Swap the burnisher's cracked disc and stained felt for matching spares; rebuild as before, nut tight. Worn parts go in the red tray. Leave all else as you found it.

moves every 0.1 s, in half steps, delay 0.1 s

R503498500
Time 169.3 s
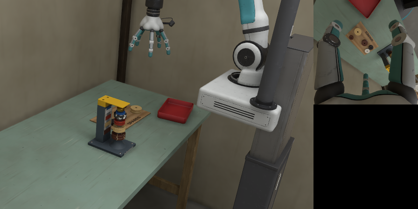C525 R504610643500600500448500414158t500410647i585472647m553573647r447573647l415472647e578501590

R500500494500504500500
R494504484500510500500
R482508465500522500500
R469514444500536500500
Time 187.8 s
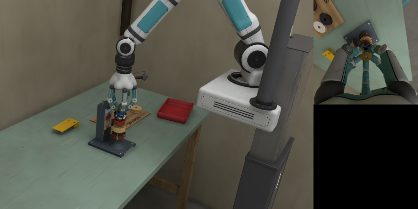C525 R482652569500600500475500403025t500480646i520493647m512517646r488517646l481493646e549513571

R503496500500396500500
R503496500500396500500
R503496500500396500500
R503496500500396500500
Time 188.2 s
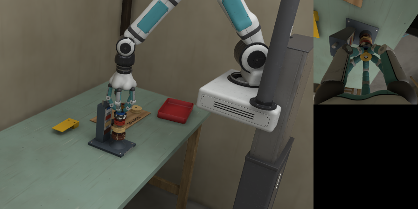C525 R482652569500600500552500414025t500480646i520493647m512517646r488517646l481494646e549513571

R503496500499394501500
R503496500499402501500
R503496500500440500500
R503496500500478500500
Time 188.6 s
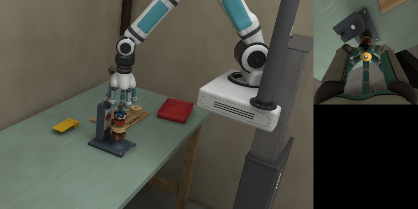C525 R482652569500600500597500475025t500480646i520493647m512517646r488517646l481494646e550513571

hold
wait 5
R503494500i480504488r510484489l518507489
hold
hold
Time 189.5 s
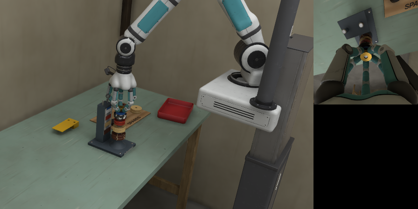C525 R482652569500600500599500484025t500480646i520493647m512517646r488517646l481494646e550513571

R503496500500498500500t500507496i489502495m494491495r506492495l509504495
R503496500500496500500t500501500i500501500m499500500r501500500l500501500
R503494500500494500500t500499500i501500500m500501500r500501500l499500500
R503496500500502500500m501500500r500501500
R503498500500540500500t500499499i500500499m501500499l499500499
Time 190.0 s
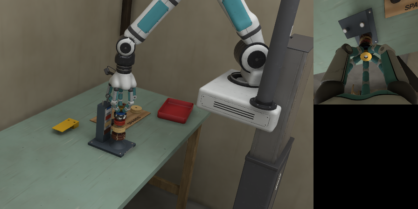C525 R482652569500600500599500487028t500478647i522493647m513519647r487518647l480493647e550513571

R503498500500582500500i500500499r499501499
R503498500500602500500t500496499i504499499m502503499r497503499l496499499
R504498502500604500500t500496500m502504499l496499500
R504498502500604500500t500497500i504499500m501503500r499502500
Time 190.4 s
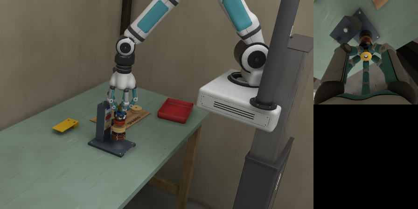C525 R482652569500600500580500440031t500477646i523492647m514519646r487520646l478493646e550513571

R503498500500604500500i501499501r500500501l498499501
R503498500500604500500r500500501
R503498500500604500500i499500500
R501498501501604501500r499500500
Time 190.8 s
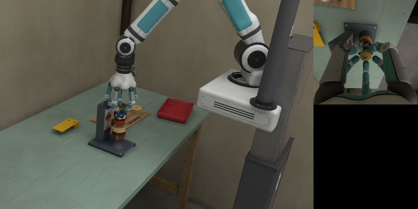C525 R482652569501600500514500401037t500474646i526491647m516522646r485521646l475492646e550513571

R501498501501606501500
R503498500500606500500
R503498500499604501500
R503500500499604501500
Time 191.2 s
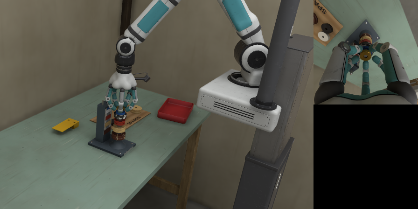C525 R482652569500600500439500421037t500474646i525491647m516522646r484521646l475492647e550513571

R504498502500604500500
R504498502500604500500
R503498500500604500500
R503498500500604500500
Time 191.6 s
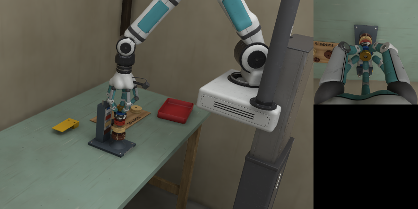C525 R482652569500600500401500488037t500474646i525491647m516522646r484521646l475492647e550513571

R503498500500604500500
R503498500499604501500
R503498500499604501500
R503498503500604500500
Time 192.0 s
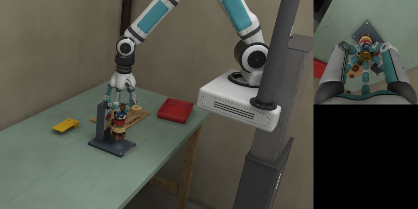C525 R482652569500600500422500562037t500474646i525491647m516522646r484521646l475492647e550513571

R503498503500604500500
R503500500500604500500
R503498500500604500500
R503498500500604500500
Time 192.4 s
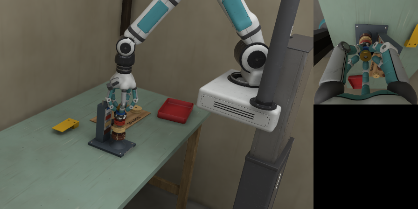C525 R482652569500600500489500599037t500474646i525491647m516522646r484521646l475492647e549513571

R503498500500606500500
R503498500500606500500
R503498500501604501500
R503498500501604501500
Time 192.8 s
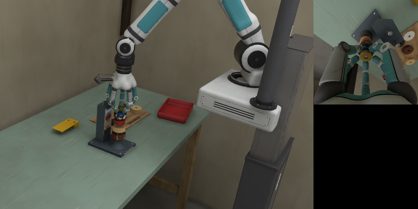C525 R482652569501600500564500577037t500474646i525491647m516522646r484521646l475492647e549513571

R503498500500596500500
R503498500500560500500
hold
hold
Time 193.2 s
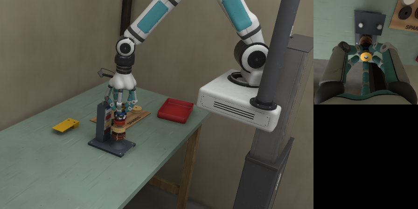C525 R482652569500600500597500523037t500474646i525491647m516522646r484521646l475492647e549513571

R504498502500500500500
hold
R501498501t500501500i499501500m500499500r501499500l502501500
R501498501499502501500t500504500i495502500m498496500r503496500l505502500
R503498500499504501500t500508500i492503500m496493500r505494500
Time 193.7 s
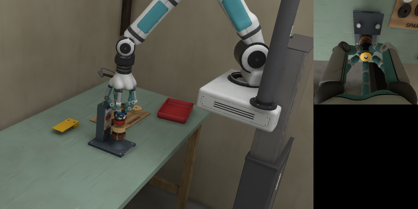C525 R482652569500600500598500521036t500474646i525492647m516522646r485521646l475492647e549513571

R503498500500506500500t500505500i495502500m494492500r503496500l505502500
R503498500500498500500t500502500i495502500m497496500r503496500l505502500
R503498500500458500500i498501499m499499499r501499499l501500499
R503498500500418500500t500506497i492503496m495494495r505494496l507502496
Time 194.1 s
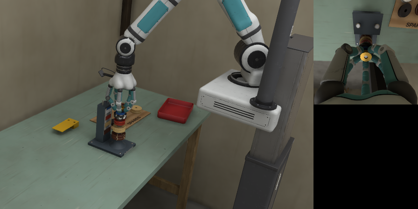C525 R482652569500600500597500524028t500478647i521493648m513518648r487518647l480493648e549513571

R503500500500400500500t500510495i486504492m492488492r509489493l512504493
R503498500500396500500t500512494i482505490m490485491r511486491l516506491
R503498500500396500500t500512494i482504490m490485491r512486491
R503498500499396501500r512487491
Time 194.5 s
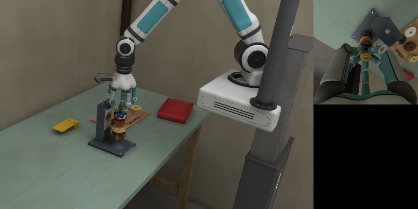C525 R482652569501600500555499584026t500479646i520494647m512518646r487516646l481493646e549513571

R503496500499394501500
R501496501500394500500m491485491
R501496501500396500500
R501496501500396500500
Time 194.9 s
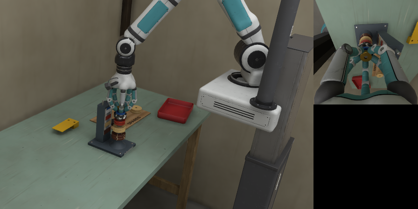C525 R482652569500600500478500598026t500480646i520494646m512518646r487516646l481493646e549513571

R501496501500396500500
R501496499499396501500
R501496499499396501500i482503491r513488491l515507492
R501496499500396500500
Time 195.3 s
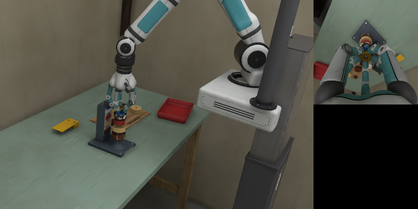C525 R482652569500600500416500553026t500479646i520494646m512517646r487516646l481493646e549513571

R501496499500394500500
R501498499500394500500
R501498499500396500500
R501496499500396500500
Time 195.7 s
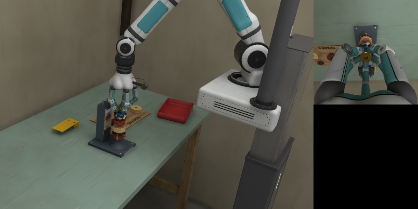C525 R482652569500600500403500477026t500479646i519493647m513517646r487517646l480494646e549513571

R501498499499396501500
R501498499499396501500
R503496500500396500500
R503498500500394500500
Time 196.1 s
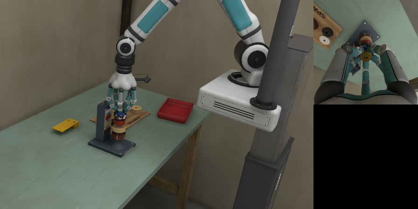C525 R482652569500600500448500415026t500479646i520493647m513517646r488517646l481494646e549513571

R501498499500394500500
R504496499500396500500l515505491
R504498499500396500500
R504498499499396501500
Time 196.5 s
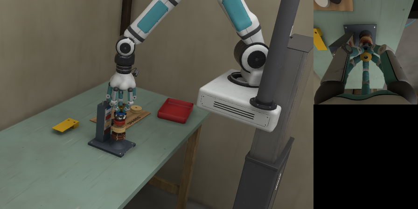C525 R482652569500600500525500403026t500479646i520493647m513516646r488517646l481494646e549513571

R503496500499396501500
R503496500500396500500
R503498500500396500500
R503498500500402500500
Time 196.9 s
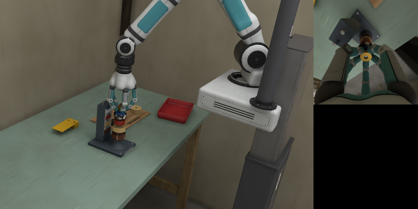C525 R482652569500600500586500449026t500479646i520493647m514517646r488517646l481494646e549513571

R503496500500438500500i482505490m489487491l515504492
hold
Rt500510495i485505492m490489493r510490493l513503494
Rt500508496i487504493m492491494r509492494l510502495
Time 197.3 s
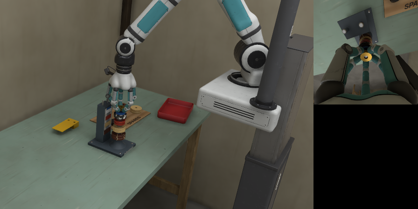C525 R482652569500600500599500484026t500479646i520493647m513517647r488517646l481494646e549513571

Rt500506497i490503495m494493496r507494496l508502496
R503498500499498501500t500502499i496501499m498497499r502498499l503501499
R504498502499494501500t500499500i500499500m500499500r500499500l500500499
R504498502500494500500m500500499r499500500l499500500
R503498500500502500500i500500499m500500499r500501499
R503498500500542500500t500500499i501500499m501501499l500500499
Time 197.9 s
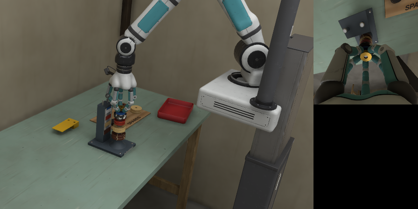C525 R482652569500600500599500487029t500477647i522493648m514518647r487517647l479493647e550513571

R503498500500582500500t500497500i503499500m502502500r499503500l497499500
R503498500500600500500t500496500i504499500m502503500r498503500l496498500
R503498500500604500500l497499500
R504498502500604500500t500499500m500501500
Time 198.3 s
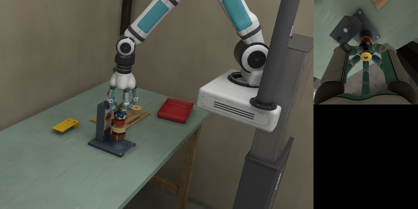C525 R482652569500600500580500440033t500475646i524492647m516520646r486520646l477493646e550513571

R504498502500604500500m500501500r499501500l499500500
R501498501500606500500
R501498501500604500500t500499500
R503498500500604500500
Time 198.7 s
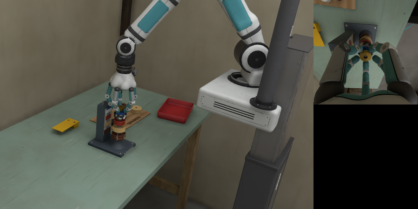C525 R482652569500600500513500401037t500474646i526492647m516521647r485522646l475492646e550513571

R503498500500604500500l499500500
R503498500500604500500m499500500
R503498500500604500500
R503498500500604500500
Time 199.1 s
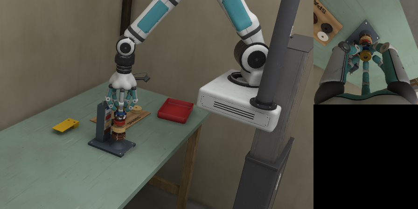C525 R482652569500600500439500421038t500473646i526492647m516522647r485522646l475492646e549513571

R503498500500604500500
R503498500500604500500
R503498500500606500500
R501498501501606501500
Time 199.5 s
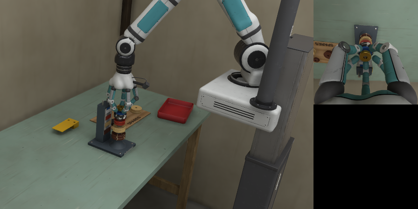C525 R482652569500600500401501488037t500473647i526492647m516522647r485522646l474492646e549513571

R503498503500604503500
R504496502499604501500
R503496500500604500500
R503498500500604500500
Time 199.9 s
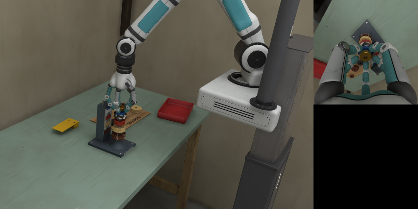C525 R482652569500600500422500563037t500473647i526492647m516522647r485522646l474492646e550513571

R503498500500604500500
R503498500500604500500
R503498500499604501500
R503498500499604501500
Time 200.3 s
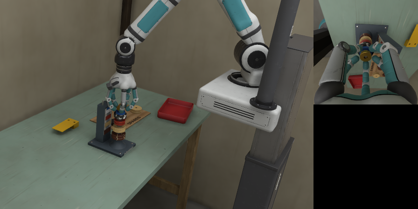C525 R482652569500600500490500599037t500473646i526492647m516522647r485522646l474492646e549513571

R504498502500604500500
R504498502500604500500
R503498500500604500500
R501498501500604500500
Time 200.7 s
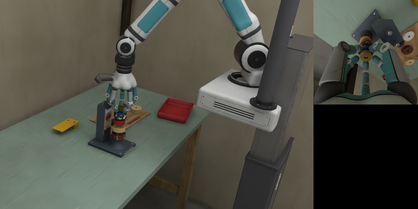C525 R482652569500600500563500577037t500473647i526492647m516522647r485522646l474492646e550513571

R501498501500598500500
R503498500500562500500
hold
hold
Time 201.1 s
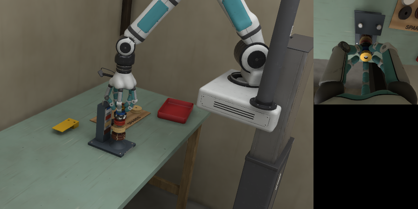C525 R482652569500600500598500521037t500473646i526492647m516522647r485522646l474492646e550513571

hold
hold
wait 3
R503498503500502500500t500503500i495502499m498497500r502497500l503501500
R503498503501506501500t500507500i494502499m496494500r504495500l506502500
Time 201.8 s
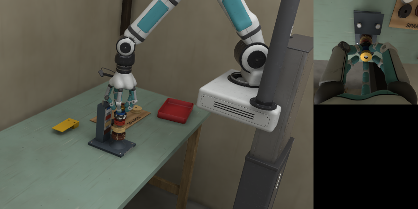C525 R482652569500600500598500521037t500473646i526492647m515521647r485522646l474492646e550513571

R503498500501506501500t500510500m497496500r505492500l509503500
R504498499500498500500t500505500i495501500m497496500r503496500l505501500
R503498500500458500500t500501499i499500500m499499499r500499499l501500499
R503500500500418500500t500505497i493502497m494493496r504494496l506502496
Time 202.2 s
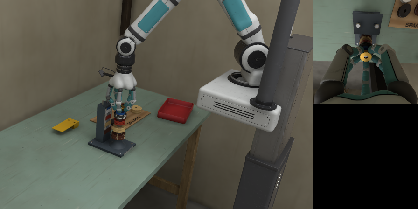C525 R482652569500600500595500531028t500478647i521493647m513519648r487518648l479493647e550513571

R503500500500400500500t500510495i488504493m491488492r508489492l513505493
R503498500500396500500t500513494i484505491m489484490r511486491l517506491
R503496500500396500500t500512494r511486491
R503496500500396500500m491485491
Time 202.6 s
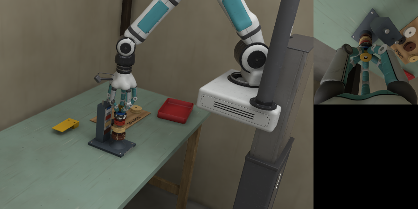C525 R482652569500600500555500584026t500480646i520494646m512518646r487517646l480494646e550513571

R503496500500394500500l515505492
R501496501500394500500
R501496501500396500500
R501496501500396500500
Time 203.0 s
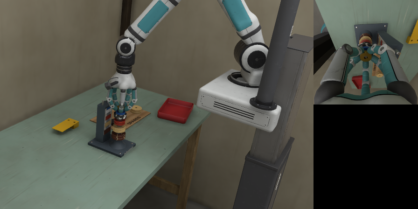C525 R482652569500600500478500598026t500480646i520493646m512518646r488517646l480494646e550513571

R501494501500396500500
R501494501500396500500
R503494500500396500500
R503494500500394500500
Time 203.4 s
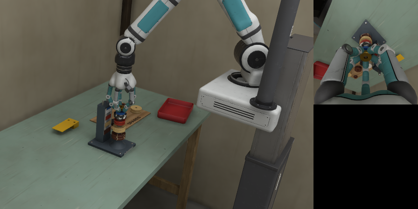C525 R482652569500600500416500553026t500480646i520493646m512517646r488517646l480494646e550513571

R501494501500394500500
R501494501500396500500
R503494500500396500500
R503494500500396500500
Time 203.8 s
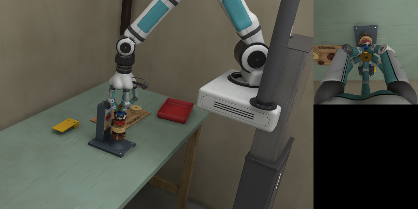C525 R482652569500600500405500467026t500480646i520493646m512517646r488517646l480494646e550513571

R503494500500396500500
R503494500500396500500i485506492m491485491r511488492
R503494500499394501500
R503494500499394501500
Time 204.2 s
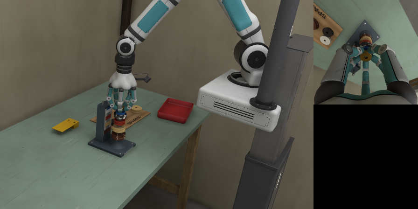C525 R482652569500600500448500415026t500480646i520493646m513517646r488517646l480494646e550513571

R503492500500396500500
R503492500500396500500
R503494500500396500500
R503492500501396501500
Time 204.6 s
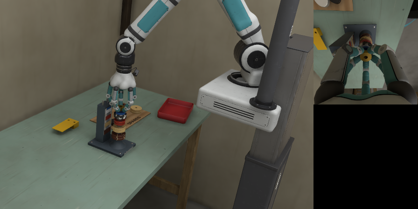C525 R482652569500600500524500403026t500480646i520493646m513517646r488517646l480494646e550513571

R503492500501396501500
R503492500500396500500
R503492500500394500500
R503492500500402500500
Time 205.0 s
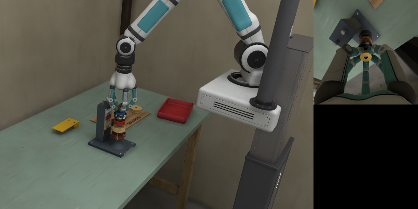C525 R482652569500600500586500449026t500480646i520493646m513517646r488517646l480494646e550513571

R503492500500440500500
R503492500500478500500
hold
hold
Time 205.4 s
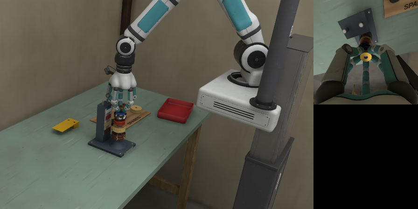C525 R482652569500600500599500485026t500480646i520493646m513517647r488517646l480494646e550513571

R503498500
hold
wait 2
R503494500500498500500t500510495i487506493m492487493r509489493l513504494
R503492500500496500500t500504498i494503497m496494497r504495497l505502497
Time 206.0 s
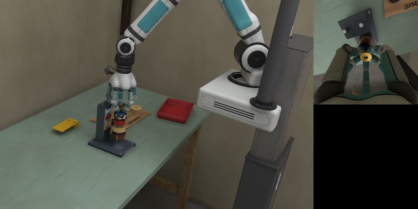C525 R482652569500600501599500485026t500480646i520493646m513517647r488517646l480494646e550513571

R503492500499494501500t500499500i501500500m500501500r500501500l499500500
R503492500499502501500
R504494502500542500500t500499500m500500499r500501500
R504496502500582500500i500500499m500500499r500500499l499500499
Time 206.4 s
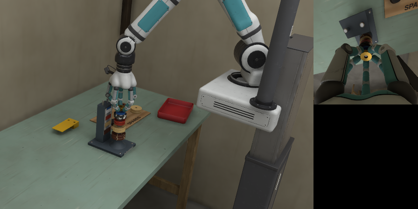C525 R482651569500600500598500481029t500478647i522493647m514519647r488519647l478494647e550512571

R503500500500600500500t500498500i502499500m502501500r498501500l498499500
R503500500500604500500t500496500i504499500m503503500r497503500l496498500
R503500500500604500500t500496499i504499500m502503500r497503500l497499500
R503498500500604500500i502500500m501502500r498502500l498499500
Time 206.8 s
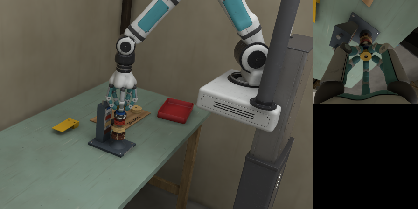C525 R482651569500600500559500419034t500475647i524492647m515520647r486521647l476493646e550512571

R503498500500604500500t500499500
R503498500500604500500
R504498502500604500500
R503498503500606500500
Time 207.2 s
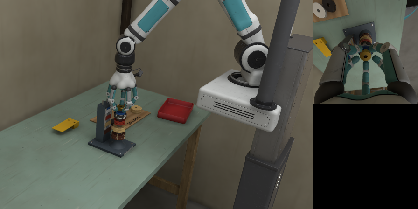C525 R482651569500600500484500401037t500473647i525492647m516522647r485522647l475492646e550512571

R501498501500606500500
R503498500500604500500
R503498500501604501500
R503498500500604503500
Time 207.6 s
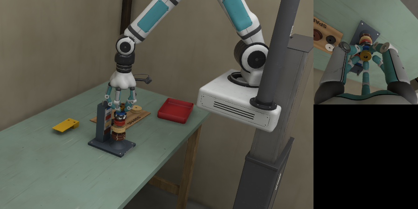C525 R482651569500600500418501442037t500473647i525492647m516522647r485522647l475492646e550513571

R503498500499604501500
R504498502500604500500
R503500500500604500500
R503500500500604500500
